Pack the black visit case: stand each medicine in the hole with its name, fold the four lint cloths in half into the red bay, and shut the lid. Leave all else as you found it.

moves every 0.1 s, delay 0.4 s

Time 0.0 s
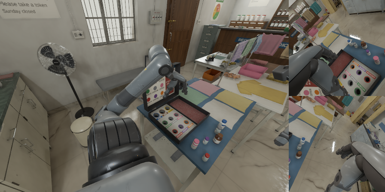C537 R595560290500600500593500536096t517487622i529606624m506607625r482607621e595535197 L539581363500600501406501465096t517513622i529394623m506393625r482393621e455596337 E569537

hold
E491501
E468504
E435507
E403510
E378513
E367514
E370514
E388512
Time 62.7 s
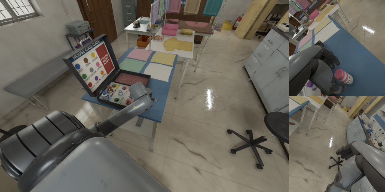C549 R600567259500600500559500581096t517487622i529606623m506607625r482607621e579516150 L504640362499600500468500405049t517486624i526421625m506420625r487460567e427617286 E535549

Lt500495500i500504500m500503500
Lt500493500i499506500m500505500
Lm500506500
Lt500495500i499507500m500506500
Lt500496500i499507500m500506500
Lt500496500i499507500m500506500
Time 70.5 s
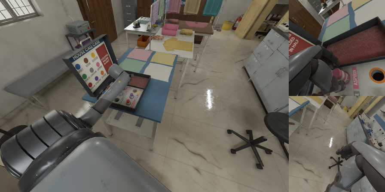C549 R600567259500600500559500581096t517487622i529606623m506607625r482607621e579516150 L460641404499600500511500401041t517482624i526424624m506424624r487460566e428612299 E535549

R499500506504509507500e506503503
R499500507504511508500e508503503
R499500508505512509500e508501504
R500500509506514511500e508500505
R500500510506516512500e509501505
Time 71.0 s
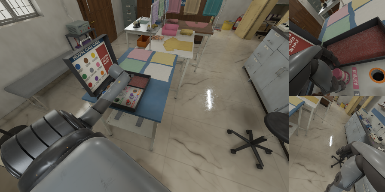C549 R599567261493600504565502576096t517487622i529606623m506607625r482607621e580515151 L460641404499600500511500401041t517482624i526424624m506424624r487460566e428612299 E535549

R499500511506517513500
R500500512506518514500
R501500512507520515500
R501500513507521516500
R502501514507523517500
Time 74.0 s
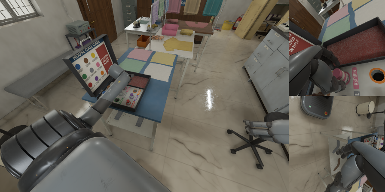C549 R610588291545568558414551506096t517487622i529606623m506607625r482607621e615544179 L460641405500600500511500401041t517482624i526424624m506424624r487460566e428612299 E535549

R492509501494522517500e502514505
R492508501494520516500e501512504
R492507501494519515500e501510504
R493505501495517513500e500510502 L500500500e498498500
R494505501495515512500e500510502
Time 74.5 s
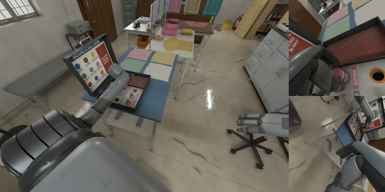C549 R606595290535589527414520546096t517487622i529606623m506607625r482607621e617551183 L460640404499600500512500401041t517482624i526424624m506424624r487460566e428612299 E535549

R495504501495513511500e500508502
R495504502496511509500e500508502
R496503502497510507500e500505502
R496503501497508506500e500504502
R497501500498506505500e500503502
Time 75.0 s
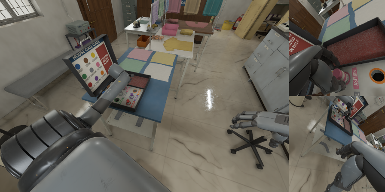C549 R601599290515599508431504572096t517487622i529606623m506607625r482607621e618557185 L460640405499600500512500401041t517482624i526424624m506424624r487460566e427612299 E535549

R498500500499504503500
hold
R500500500
hold
hold
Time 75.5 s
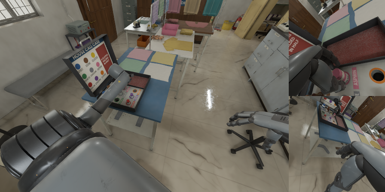C549 R598601291501600501444500583096t517487622i529606623m506607625r482607621e618559185 L460640405499600500512500401041t517482624i526424624m506424624r487460566e427612299 E535549

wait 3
R499499500
hold
hold
R500500500
hold
Rr501487502
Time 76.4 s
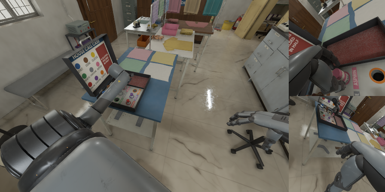C549 R598600291500600500445500584096t517487622i529606623m506607625r482607621e617559185 L460640405499600500512500401041t517482624i526424624m506424624r487460566e427612299 E535549

Rr503461495
Rr505440469
Rr504449451
Rr501475455
Rr500495475
hold
Rr500500496
L500491500500501500500
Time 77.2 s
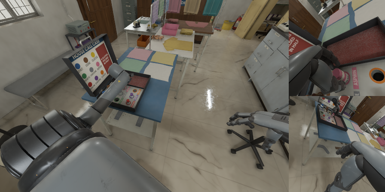C549 R598600291500600500445500584096t517487622i529606623m506607625r487545593e618559185 L460640405499600500511500401041t517482624i526424624m506424624r487460566e427612299 E535549

Rr500500499 L500478500500502500500
R500500500 L500464499500503500500
L502455499500504500500
L507454493500505500500
L514458486500505500500e498491508
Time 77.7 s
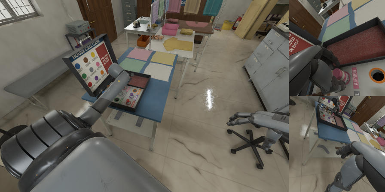C549 R598600291500600500445500584096t517487622i529606623m506607625r487540567e618559185 L460638405500600500511500401041t517482624i526424624m506424624r487460566e427612300 E535549

L517470483499509500500
L515483484499515500500
L515491484499518500500
L518492483500518499500
L521493479500518499500
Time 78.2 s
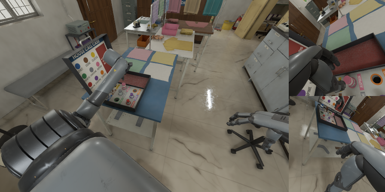C549 R598601291500600500445500584096t517487622i529606623m506607625r487540567e618559185 L463616401500600501503501400041t517482624i526424624m506424624r487460566e425608305 E535549

L524494475499518500500
L526494474499518500500
L527494474500518500500
L526494474500518500500
L526494474499518499500
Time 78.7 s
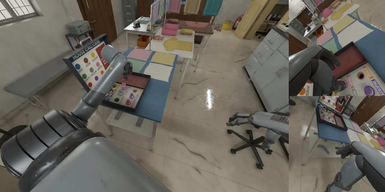C549 R598601291500600500445500584096t517487622i529606623m506607625r487540567e618559185 L473610391500600501472501404041t517482624i526424624m506424624r487460566e423607303 E535549

L526494474499518499500
L526494475500518500500
L526494475500518500500
L526494474499518500500
L526493474499518500500
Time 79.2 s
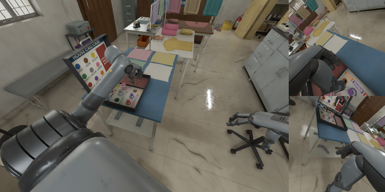C549 R598601291500600500445500584096t517487622i529606623m506607625r487540567e618559185 L488607377500600500440500420041t517482624i526424624m506424624r487460566e423608302 E535549

L526494474500518499500
L525494474500518499500
L525494474499519500500
L525495473499519500500
L524496472500518500500
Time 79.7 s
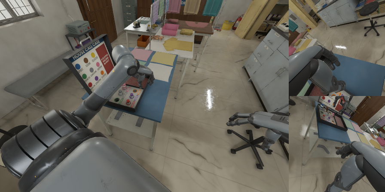C549 R598601291500600500445500584096t517487622i529606623m506607625r487540567e618559185 L502603362499600500416500445041t517482624i526424624m506424624r487460566e425607305 E535549

L523496469500518499500
L524497466499518499500
L525498462499518500500
L524499459500518500500e517503506
L523500459500518499500
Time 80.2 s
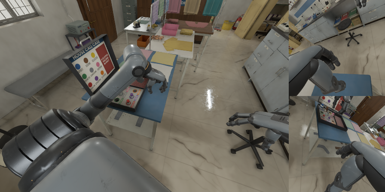C549 R598601291500600500445500584096t517487622i529606623m506607625r487540567e617559185 L516600347499600501403500478041t517482624i526424624m506424624r487460566e430606310 E535549

L523501458499518499500
L523501457499518500500
L522501457499518500500
L522501458500518500500
L522501458500518499500e529501504
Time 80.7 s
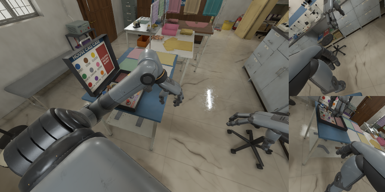C549 R598601291500600500445500584096t517487622i529606623m506607625r487540567e617559185 L529600326500600501401500513041t517482624i526424624m506424624r487460566e438607314 E535549

L523501457499518499500e532501502
L523501457499518500500e533499502
L522500458500518500500e534497502
L522500458500518499500e535497500
L522501458499518499500
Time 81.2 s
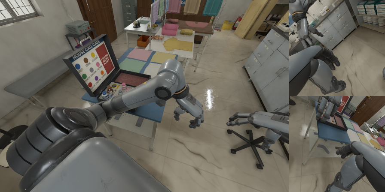C549 R598601291501600500445500584096t517487622i529606623m506607625r487540567e618559185 L542600302500600501411500546041t517482624i526424624m506424624r487460566e452606318 E535549

L522501458499517500500
L519501466499514500500
L513500476499510499500
L506500487500505499500
L501500496500502499500
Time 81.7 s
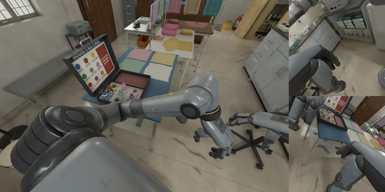C549 R598601291501600500445500584096t517487622i529606623m506607625r487540567e617560185 L555601278500600500433499574041t517482624i526424624m506424624r487460566e471605319 E535549

hold
hold
hold
E489499
E464498
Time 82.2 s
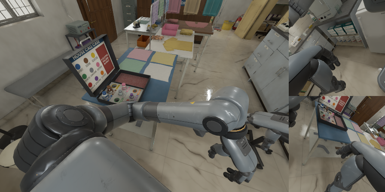C549 R598601291500600500445500584096t517487622i529606623m506607625r487540567e617560186 L561601267500600500446500584041t517482624i526424624m506424624r487460566e482602317 E535549

E430496
E399494
E380493
E376492
E389493
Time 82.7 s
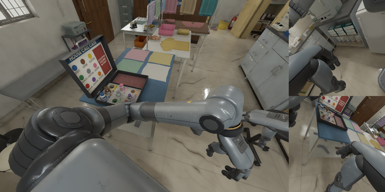C548 R595601296500600500441500581096t517487622i529606623m506607625r487540567e620560191 L559602270500600500442500581041t517482624i526424624m506424624r487460566e477603316 E533548

E417495
E452497
hold
hold
hold
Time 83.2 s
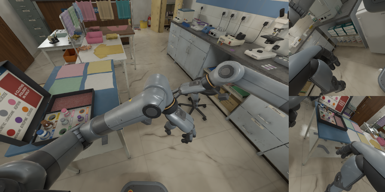C546 R541602338500600501406500534096t517487622i529606623m506607625r487540567e621560266 L526602297500600500406500534041t517482624i526424624m506424624r487460566e433603289 E498546

hold
hold
hold
B501500498
B507500490
R500500500499500500500 B516500475
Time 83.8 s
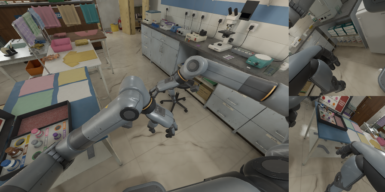C546 R523602344500600501402500517096t517487622i529606623m506607625r487540567e613560286 L515602300500600500402500518041t517482624i526424624m506424624r487460566e424603277 E489546

B526499459
R502502504 L501501504 B534498446
B540498438
L502500501 B544497433
B546497430
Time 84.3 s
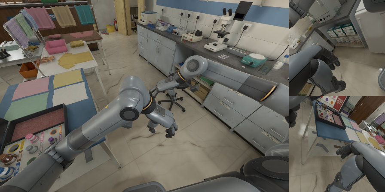C545 R523602344500600500402500517096t517487622i529606623m506607625r487540567e612561288 L515602301500600501402500518041t517482624i526424624m506424624r487460566e424604276 E489546

B546497431
B543497437
B537498444
B530498455
B521499469
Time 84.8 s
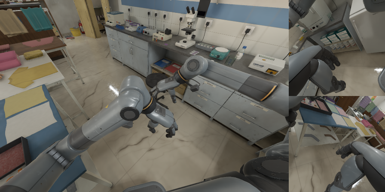C546 R523602344500600500402500517096t517487622i529606623m506607625r487540567e612560287 L515602300500600500402500518041t517482624i526424624m506424624r487460566e423603273 E489546

B511499484
R498499497 L498499498 B505499497
B510499501
B520499501
B531500502
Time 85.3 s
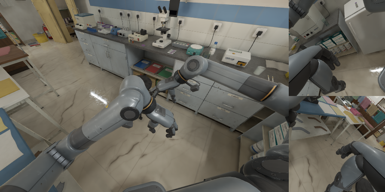C546 R523603344500600499402500517096t517487622i529606623m506607625r487540567e612560285 L515602300500600500402500518041t517482624i526424624m506424624r487460566e424603276 E489546

B540500503
B549500502
R499500501 B556500501
B561500501
B564500501
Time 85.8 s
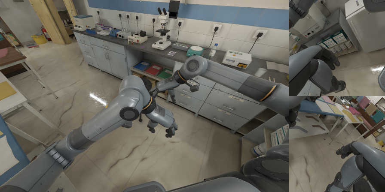C546 R523602344500600500402500518096t517487622i529606623m506607625r487540567e613561285 L515602301500600501402500518041t517482624i526424624m506424624r487460566e424603276 E489546

B565500501
B565500501
B563500500
B559500500
B553500500
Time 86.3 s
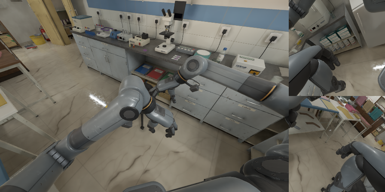C546 R523602344500600500402500517096t517487622i529606623m506607625r487540567e614561283 L515602301500600500402500518041t517482624i526424624m506424624r487460566e425603274 E489546

B547500500
B538500500
B528500500
B517500500
B507500501
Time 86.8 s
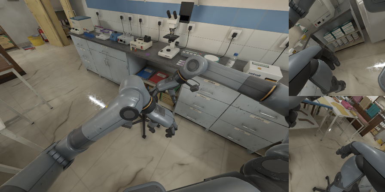C546 R523603344500600499402500517096t517487622i529606623m506607625r487540567e613561283 L515602300500600500402500518041t517482624i526424624m506424624r487460566e425603274 E489546

B505500505
B512500514
B522500526
R497503506 B530501539
B538502551
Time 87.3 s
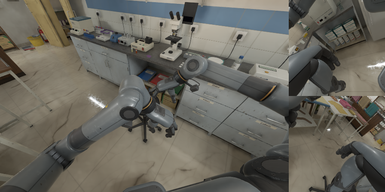C546 R523602344500600499402500517096t517487622i529606623m506607625r487540567e613561286 L515602300500600500402500518041t517482624i526424624m506424624r487460566e424603277 E489546

R497500502 L497501502 B545502559
B551503564
B555504571
L499500501 B559504576
R498501501 B561505577
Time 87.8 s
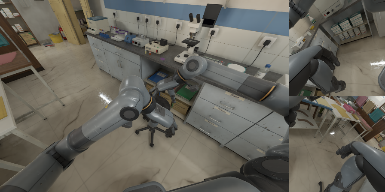C546 R522602344500600500402500517096t517487622i529606623m506607625r487540567e614561281 L515602301500600500402500518041t517482624i526424624m506424624r487460566e425603276 E489546

B562505578
L498499499500499500500 B562505576
B560504572
L499500499500500500500 B556504569
B552504564
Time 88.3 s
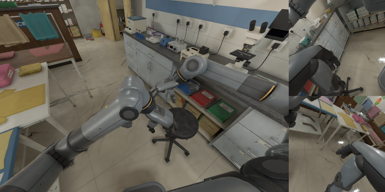C546 R522602344500600500402500517096t517487622i529606623m506607625r487540567e615561279 L514602300500600500402500518041t517482624i526424624m506424624r487460566e426603276 E489546

L500499498 B546503556
L500499498 B539503546
B531502537
B523502527
R502499497 B515501515
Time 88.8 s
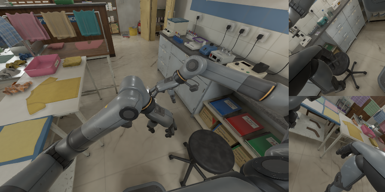C546 R522602344500600499402500517096t517487622i529606623m506607625r487540567e614561281 L514602300500600500401500517041t517482624i526424624m506424624r487460566e425603276 E489546

R503499497 L502499497 B507501506
B509501500
B522501500
B538501500
B548501497
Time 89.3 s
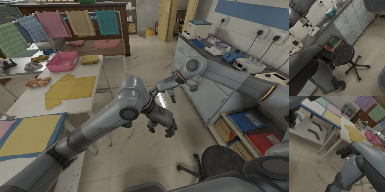C546 R523603344500600499402500517096t517487622i529606623m506607625r487540567e613561286 L515602300500600500401500517041t517482624i526424624m506424624r487460566e424603276 E489546

B551501496
B548500495
B538500494
R501497495 B524500495
B509500497
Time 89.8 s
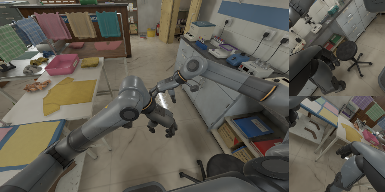C546 R523603344500600500402500518096t517487622i529606623m506607625r487540567e614560283 L515602300500600500401500517041t517482624i526424624m506424624r487460566e425603274 E489546

B502500503
B502500514
B505500525
B508500533
R497501503 B510501539
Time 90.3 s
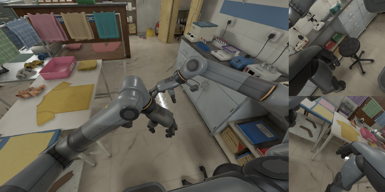C546 R523603344500600499402500517096t517487622i529606623m506607625r487540567e613561286 L515602300500600500402500517041t517482624i526424624m506424624r487460566e424603276 E489546

B512501545
B513501550
L499500499 B515501554
R499500500 B516501560
B517501566
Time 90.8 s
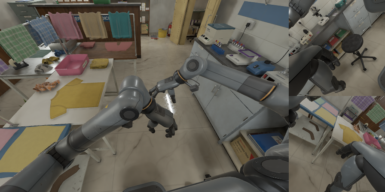C546 R522602344500600500402500517096t517487622i529606623m506607625r487540567e614561283 L515602300500600500401500517041t517482624i526424624m506424624r487460566e425603278 E489546

B519501571
B520502574
B520502576
B520502578
B521502579
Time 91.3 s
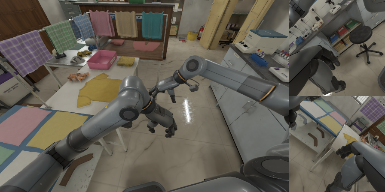C546 R522602344500600500402500517096t517487622i529606623m506607625r487540567e614561282 L515602300500600500401500517041t517482624i526424624m506424624r487460566e425603278 E489546

B521502579
R499500500 B521502579
B520502578
B520502576
B519502573
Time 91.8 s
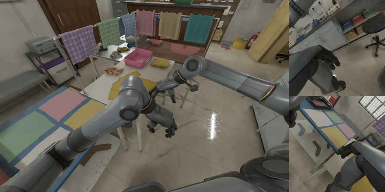C546 R522602344500600500402500517096t517487622i529606623m506607625r487540567e615561282 L515602301500600500401500517041t517482624i526424624m506424624r487460566e426603278 E489546

B518502569
B517502564
B515502559
B514502554
B512501549
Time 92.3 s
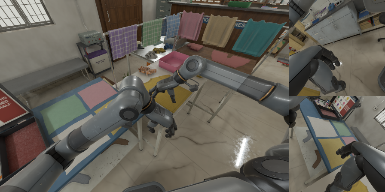C546 R522602344500600500402500517096t517487622i529606623m506607625r487540567e615561283 L515602300500600500401500517041t517482624i526424624m506424624r487460566e426603278 E489546

B510501541
B509501534
L501499499 B507501528
R501500499 B504501520
B502501512
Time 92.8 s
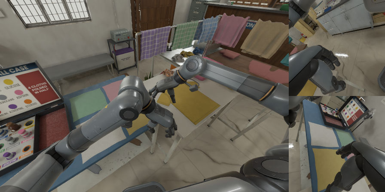C546 R522602344500600500402500517096t517487622i529606623m506607625r487540567e614561284 L515602300500600500401500517041t517482624i526424624m506424624r487460566e425603277 E489546

R502499499
L501500499
hold
hold
B500500500
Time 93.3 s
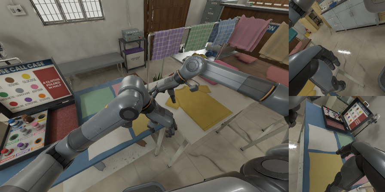C546 R522602344500600500402500517096t517487622i529606623m506607625r487540567e613561286 L515602300500600500401500517041t517482624i526424624m506424624r487460566e424603277 E489546

B501500504
B504500515
B508500529
B511500539
R496501502 B513501547
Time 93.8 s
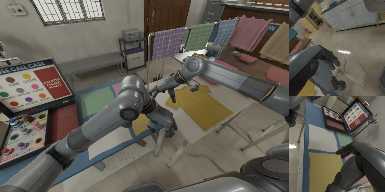C546 R523602344500600500402500517096t517487622i529606623m506607625r487540567e613561286 L515602301500600500401500517041t517482624i526424624m506424624r487460566e424603277 E489546

L498500501 B516501556
B518501563
B518501566
B519501570
B520501573
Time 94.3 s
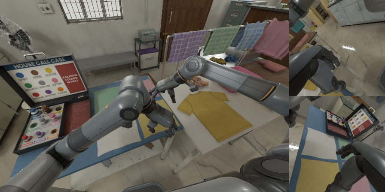C546 R522602344500600500402500517096t517487622i529606623m506607625r487540567e614561283 L515602300500600500401500517041t517482624i526424624m506424624r487460566e425603278 E489546

B519501572
B518501568
B516501563
R500499499 B514501556
B512501547
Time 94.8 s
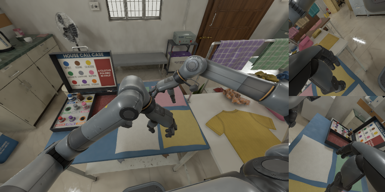C546 R522602344500600500402500517096t517487622i529606623m506607625r487540567e615561282 L515602301500600500401500517041t517482624i526424624m506424624r487460566e426603278 E489546

B509501537
R501500499 B506501525
B502501513
R503499498 L502500498
hold
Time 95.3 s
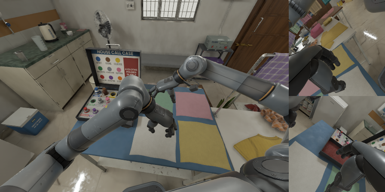C546 R522602344500600500402500517096t517487622i529606623m506607625r487540567e614561285 L515602301500600500401500517041t517482624i526424624m506424624r487460566e425603277 E489546

hold
R499500501
hold
hold
hold
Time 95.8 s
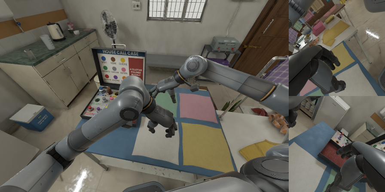C546 R523602344500600500402500517096t517487622i529606623m506607625r487540567e612561287 L515602301500600500401500517041t517482624i526424624m506424624r487460566e424603278 E489546

hold
hold
B500500500
R500502500 L500502500
R500508500e500508500 L500508500e500508500
